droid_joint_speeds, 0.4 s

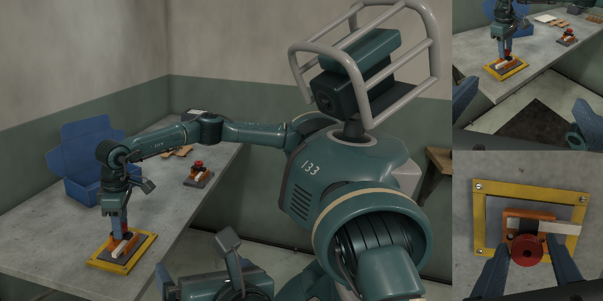R joints 93 5 -92 57 -87 90 -135, 562 -10 72, 1 0 -100, -12 99 0, 43. L joints -19 56 53 131 126 -76 138, 319 277 237, 43 -84 -34, -90 -41 -14, 110. Torso joints 336. Base. Camera 275 639 585, 3 -92 -39, -100 -5 4

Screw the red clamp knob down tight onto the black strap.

[-0.01, 0.00, 0.01, 0.00, -0.02, 0.01, -1.10, 0.61, 0.00, 0.00, 0.00, 0.00, 0.00, 0.00, 0.00, 0.00, 0.000, 0.000, 0.000, 0.000]
